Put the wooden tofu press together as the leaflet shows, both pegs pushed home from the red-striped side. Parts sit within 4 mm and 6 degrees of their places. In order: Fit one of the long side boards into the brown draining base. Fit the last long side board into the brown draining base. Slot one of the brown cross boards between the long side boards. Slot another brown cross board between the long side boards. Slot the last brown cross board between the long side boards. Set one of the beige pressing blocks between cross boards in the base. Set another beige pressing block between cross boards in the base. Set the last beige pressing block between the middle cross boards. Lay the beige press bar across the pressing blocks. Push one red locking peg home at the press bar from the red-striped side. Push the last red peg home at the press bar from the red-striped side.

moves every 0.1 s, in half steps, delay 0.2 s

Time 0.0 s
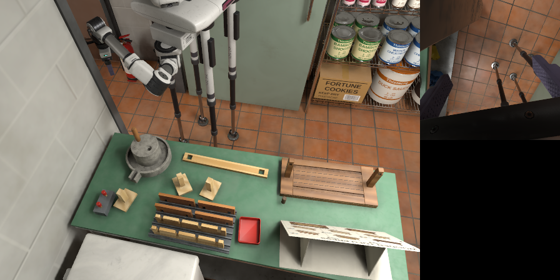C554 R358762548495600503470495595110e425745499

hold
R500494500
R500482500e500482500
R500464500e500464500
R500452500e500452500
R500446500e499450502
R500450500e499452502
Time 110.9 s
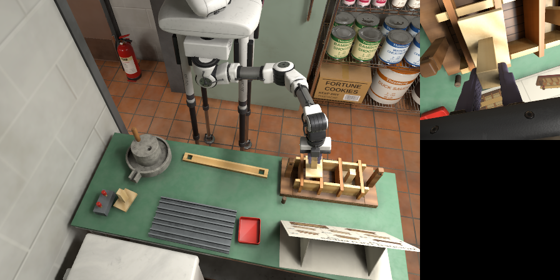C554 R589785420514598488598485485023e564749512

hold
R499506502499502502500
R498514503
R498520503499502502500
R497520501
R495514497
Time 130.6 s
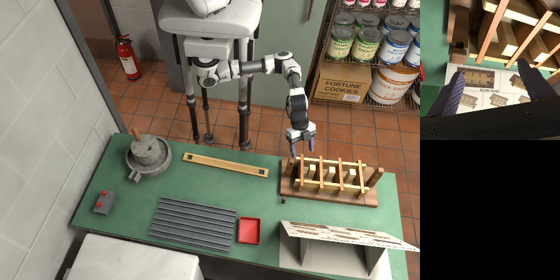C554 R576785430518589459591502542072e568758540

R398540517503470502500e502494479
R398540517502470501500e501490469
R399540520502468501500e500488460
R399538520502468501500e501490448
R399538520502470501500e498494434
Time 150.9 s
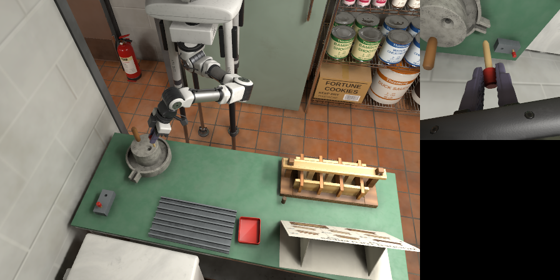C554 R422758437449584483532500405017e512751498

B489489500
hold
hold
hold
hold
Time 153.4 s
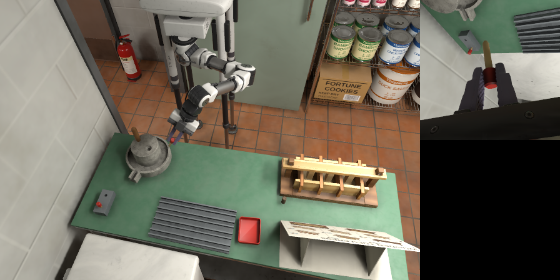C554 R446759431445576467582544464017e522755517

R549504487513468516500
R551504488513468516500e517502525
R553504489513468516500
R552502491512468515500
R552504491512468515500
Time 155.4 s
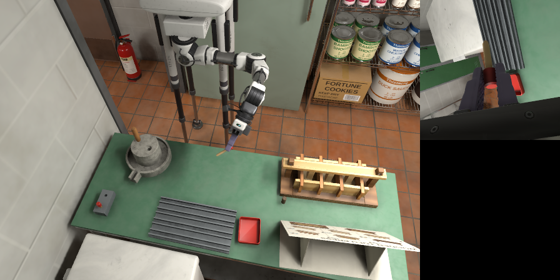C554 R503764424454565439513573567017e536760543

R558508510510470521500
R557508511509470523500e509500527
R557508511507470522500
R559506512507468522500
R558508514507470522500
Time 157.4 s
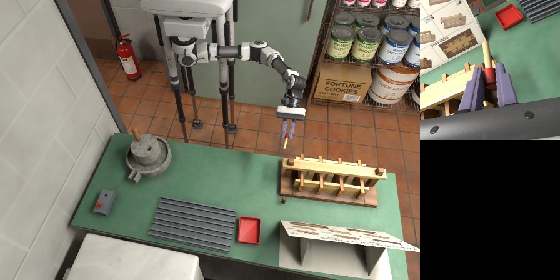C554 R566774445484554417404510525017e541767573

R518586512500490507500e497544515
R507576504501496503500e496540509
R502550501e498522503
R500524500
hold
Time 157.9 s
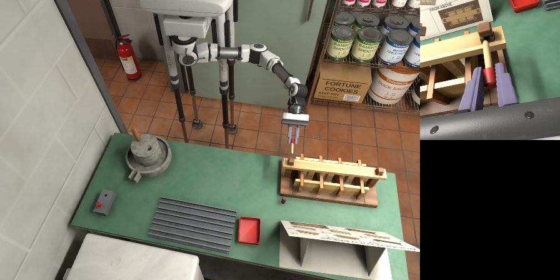C554 R572792448488553416401500514017e541776577

hold
hold
R498502489
R494502480497500501500
R494502477
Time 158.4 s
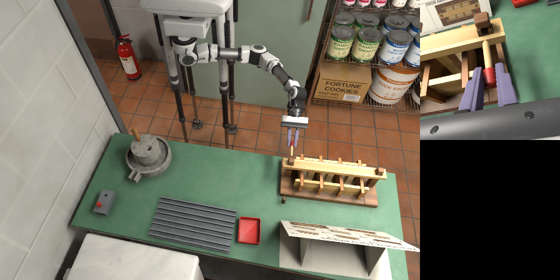C554 R572796448488553416401500514017e541777577

R496500481
R497500483
R498500482
R495500471
R494498462
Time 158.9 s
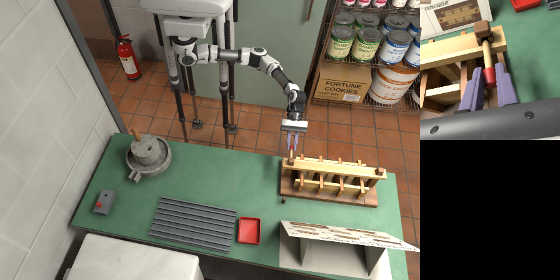C554 R571796443488552416401500514017e541777573

R495500463
R495500471
R497498479
R497500483
R499500490
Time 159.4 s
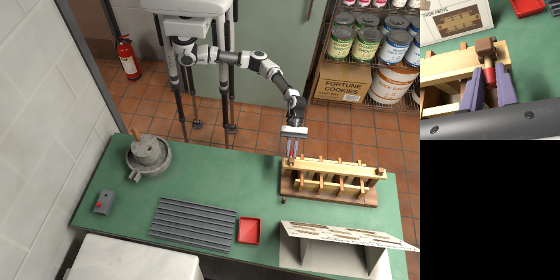C554 R570796434488552416401500515017e540777565

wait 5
R498500499
hold
hold
R498500499500500500519
hold
hold
hold
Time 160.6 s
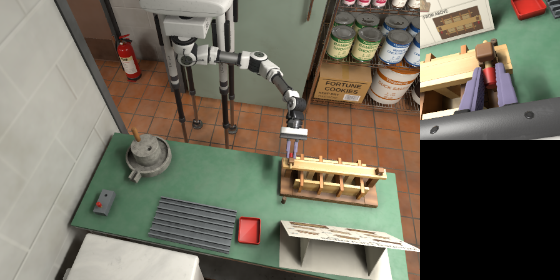C554 R570796433488553416401500514017e540777563

hold
hold
hold
hold
R503490517e502488518
R506476535
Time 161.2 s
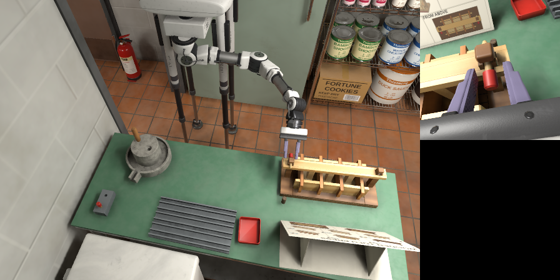C554 R570796432488552416401500514036e540777563

R508458543
R506448538
R505450522
R502462508
R500480500
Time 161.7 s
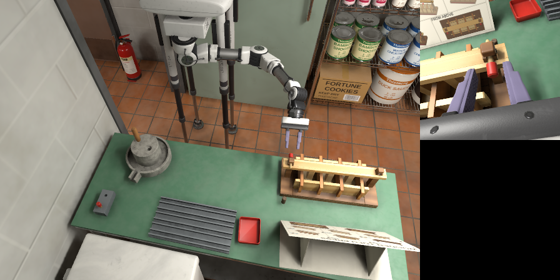C554 R571787441488552416401500514036e541773570

hold
hold
B501501500
B504505500
B510512500
R501502498 B517520500
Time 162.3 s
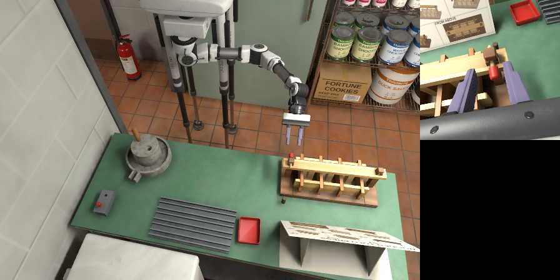C554 R571783441488552416401500515036e541770570

B524528500
B529533500
B532537500
B533538500
B532538500
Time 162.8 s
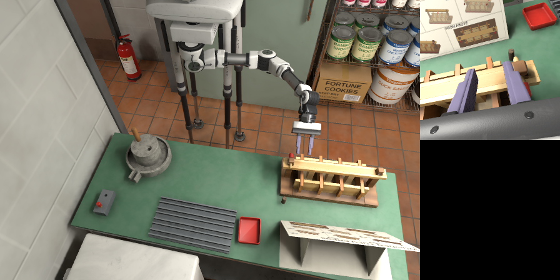C554 R582783427488552416401500514036e550770558

B529534500
B525529500
B519523500
B513515500
B506507500
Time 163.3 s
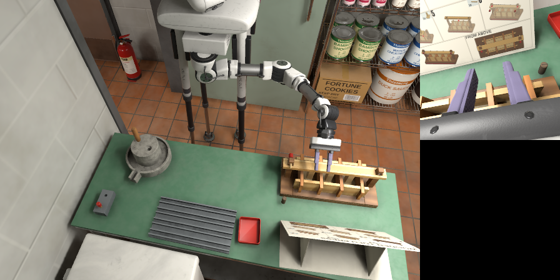C554 R597783408488553416401500515036e566770539

hold
hold
hold
hold
hold
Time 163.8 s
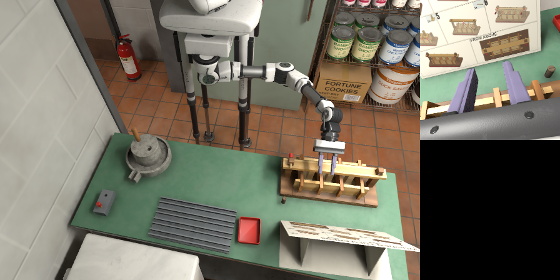C554 R599783406488552416401500515036e569770535

hold
R479502484500508493506
R458506465500518486500
R442510450500526478500
R435510446499528476500
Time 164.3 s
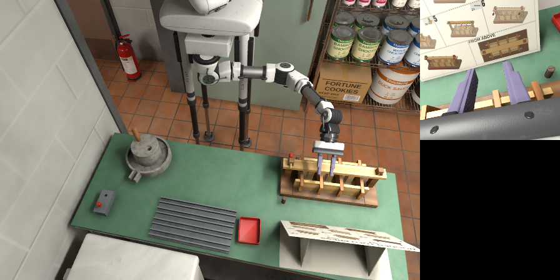C554 R596783404486553416402504519036e569770534

R431510445498530475500e495498449
R428510446499530473500e494494448
R427510447498530475500e491496451
R426508449498532475500e489498452
R425508453497532476500e488500449
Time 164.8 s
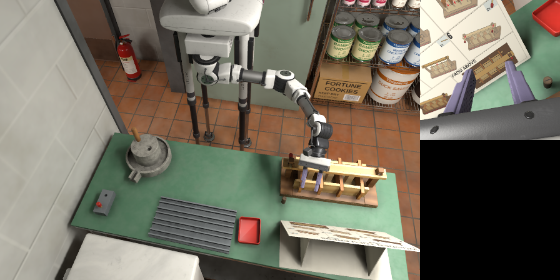C554 R578786389477556421413526543042e568771521

R423508454497530476500e487496451
R423510457495530475500
R422510458495532475500
R421510460495532478500
R420510462494532477500
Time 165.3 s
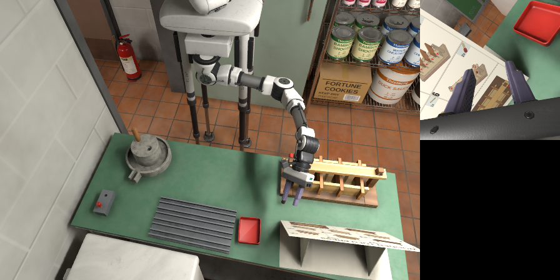C554 R556789376468560427440547565042e563770506

R419510466494532477500e480494454
R418508468494532477500e479488455
R417508470493530478500
R416510471493532478500
R415510473491532477500
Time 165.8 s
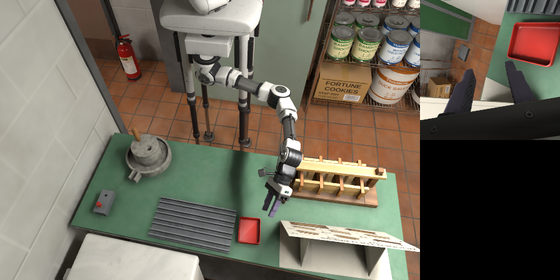C554 R535791366461564434472560575042e558770493

R416508476491532477500
R415508480492532480500e473496461
R417508481492532480500e471492460
R416510483490532479500e470494459
R414510485490532479500e469494460
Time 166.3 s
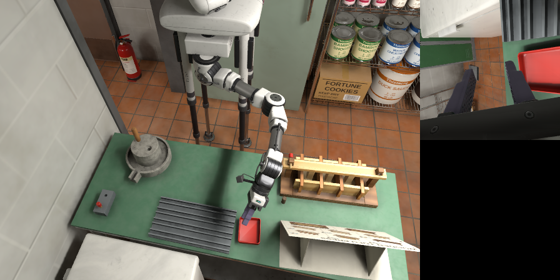C554 R514793360456567440504568573042e552770484

R413508486489532481500
R414508489489534481500
R413508493489534481500
R413508493489532481500e464496464
R414508496489532483500e464494467
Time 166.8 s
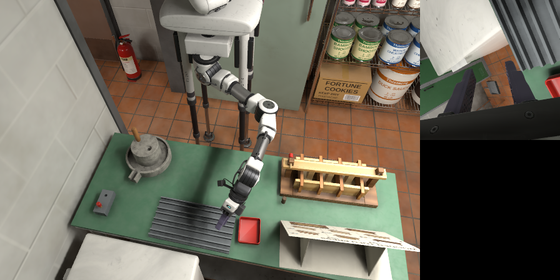C554 R491796357452570447538571560042e543769474

R413506498488534482500e461494465
R413508501488534482500e462498470
R412508502488534482500e461496472
R415510506488534482500e461494472
R414508508488534482500
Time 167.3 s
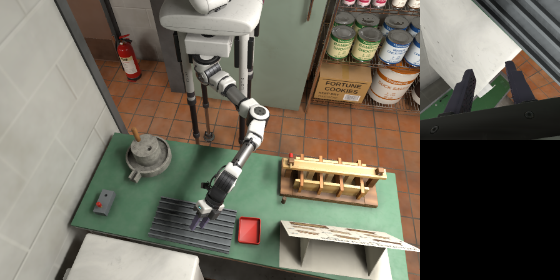C554 R466799356449573455566567533042e531768463

R414506511487532484500
R414506511487532484500
R415508513488534485500e454494475
R415508516487534487500
R417506517485534486500
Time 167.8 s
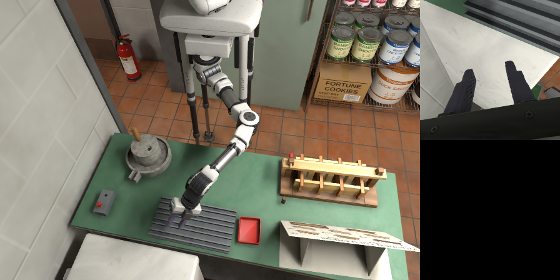C554 R445800358448576461581559506042e522768458

R416508522485534486500
R416506522485534486500e455494480
R417508524485534486500e454492482
R419506526487534487500e453494484
R419506528486536488500e452498485
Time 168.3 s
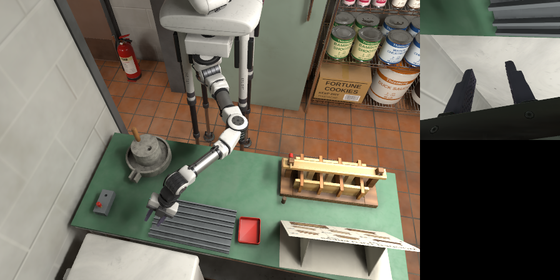C554 R420803364447579468584544469042e508766451

R420506531484536487500e454498486
R420508534484534487500e453496488
R422506535486534488500e452494490
R424506536486534488500
R424506539486534488500
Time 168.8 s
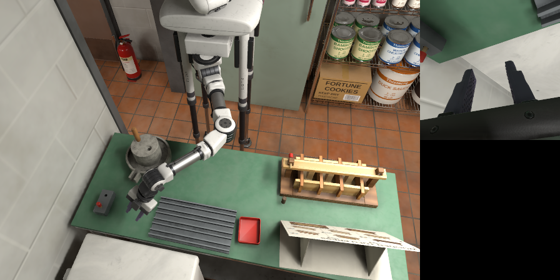C554 R401804372447581474575530441042e498766449

R423506540485536490500
R425508542485536490500e453498495
R428508544483534489500
R430506545483534489500
R434508543485534490500
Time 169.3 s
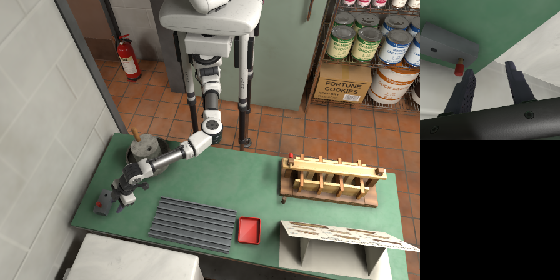C554 R379806383448583480551512415042e482765447

R445506533488528492500
R459504526492520495500
R478502515495510497500
hold
hold
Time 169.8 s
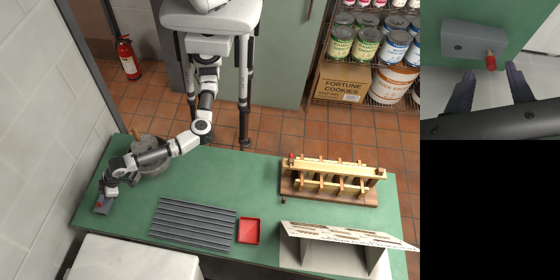C554 R366808391449585483532500405042e473765447

hold
R488516492502500501500
R475532486501500503500
R471542486501500503500
R473540490
R478532493
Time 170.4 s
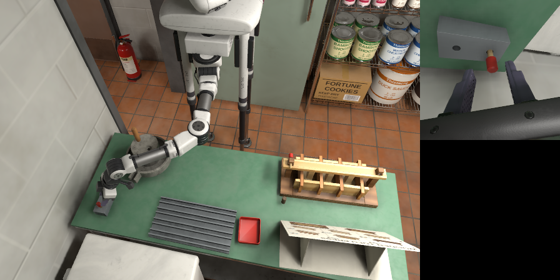C554 R363812389449584483532500405042e468769447

R482526495
R491516496
hold
R500500500
hold
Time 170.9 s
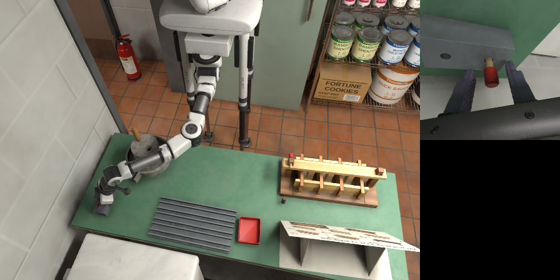C554 R358819388448584483532501405042e463772448

hold
hold
hold
R499500502
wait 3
R500500500500500500460
R500500500500500500460
R500500500500500500460
hold
hold
R500500500500500500473
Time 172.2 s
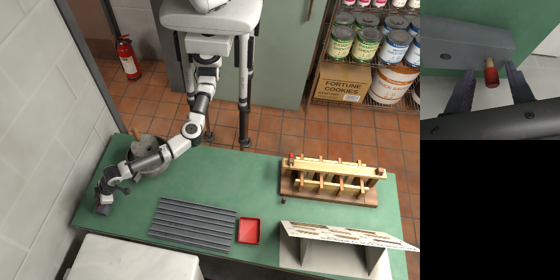C554 R358819388448584483532501405034e463772448

hold
hold
R500490500
R500472500
R500454500e503470499
R500444500
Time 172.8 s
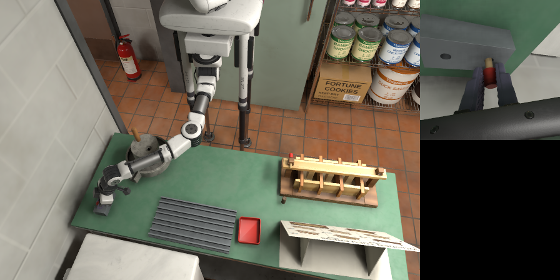C554 R358818388448584483532501405017e463771448

R500446500
R500456500
R500470500
R500486500
hold
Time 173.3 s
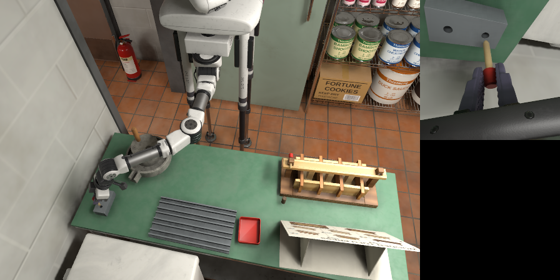C554 R358806388448584483532501405017e463765448

hold
hold
B498504500
B495512500
B492520500
B489528500
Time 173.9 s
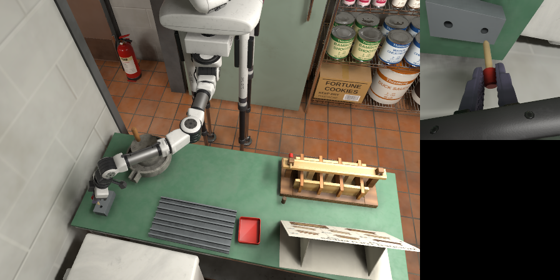C554 R359804388448584483532501405017e463764448

B486534500
B485537500
B485538500
B485538500
B486535499
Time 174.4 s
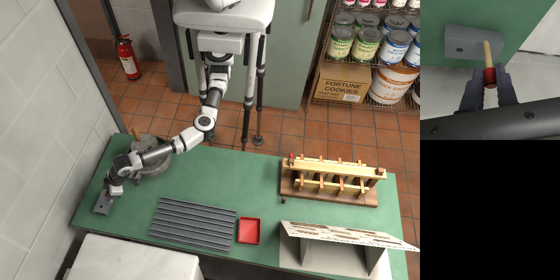C554 R377804392448584483532501405017e483764452

B488531499
B490524500
B493516500
B497508500
hold
